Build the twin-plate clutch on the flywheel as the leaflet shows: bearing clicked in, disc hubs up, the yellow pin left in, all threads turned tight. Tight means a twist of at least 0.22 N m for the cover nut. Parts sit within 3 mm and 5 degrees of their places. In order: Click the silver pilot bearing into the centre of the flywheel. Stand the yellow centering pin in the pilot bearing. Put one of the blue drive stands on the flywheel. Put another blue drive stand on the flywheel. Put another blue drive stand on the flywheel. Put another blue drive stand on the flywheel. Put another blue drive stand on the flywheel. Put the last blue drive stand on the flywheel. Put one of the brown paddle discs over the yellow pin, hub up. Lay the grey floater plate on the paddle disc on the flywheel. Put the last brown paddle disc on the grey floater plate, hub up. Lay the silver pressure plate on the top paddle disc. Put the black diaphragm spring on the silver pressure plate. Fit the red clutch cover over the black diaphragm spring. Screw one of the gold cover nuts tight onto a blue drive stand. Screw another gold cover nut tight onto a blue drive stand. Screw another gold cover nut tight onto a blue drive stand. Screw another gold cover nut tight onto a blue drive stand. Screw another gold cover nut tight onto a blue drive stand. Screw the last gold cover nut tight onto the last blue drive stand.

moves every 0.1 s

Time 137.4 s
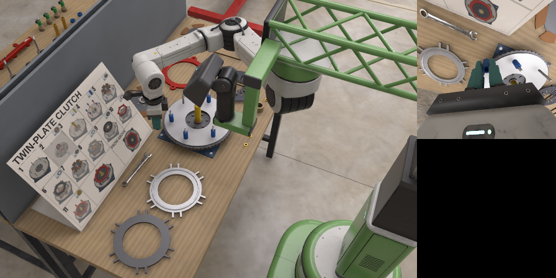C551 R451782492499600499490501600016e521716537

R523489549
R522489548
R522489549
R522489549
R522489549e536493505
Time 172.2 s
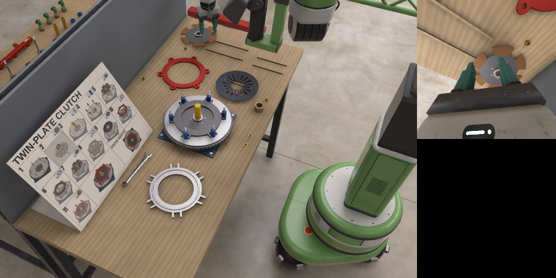C551 R495797647501600499404501472052e566709620

R473510537501500501500
R477510531
R486512520501500501500
R493513509
R498508503
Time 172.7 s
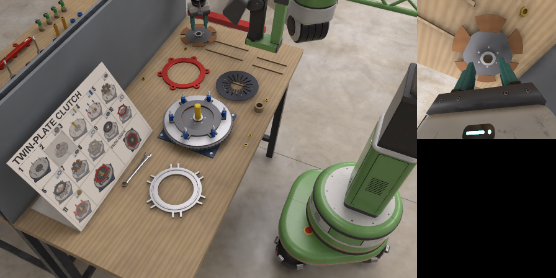C551 R485804661500600499404500472052e548718614

hold
hold
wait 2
R501500500
R501500501
hold
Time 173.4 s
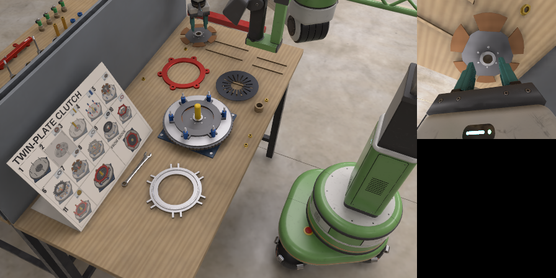C551 R485804661500600500404500472052e548719614

hold
R500499500
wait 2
R500506499499500499500
R499512498499500497500
R498515497499500497500
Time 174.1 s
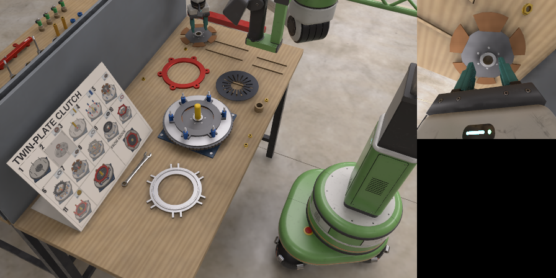C551 R485807661502600499404502472052e545721613

R498514498499500498500
R499512500
R499509499
R500504500
hold
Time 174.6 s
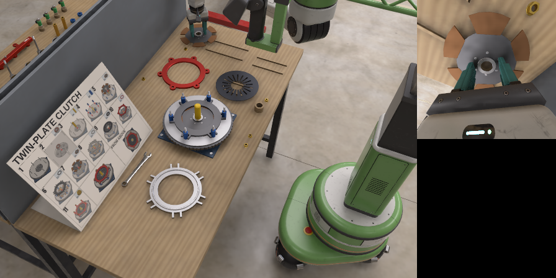C551 R485812660504600498404503472052e540725609

hold
R500499500500500500460
R501499500500500500460
R500500500500500500460
R500500500
hold
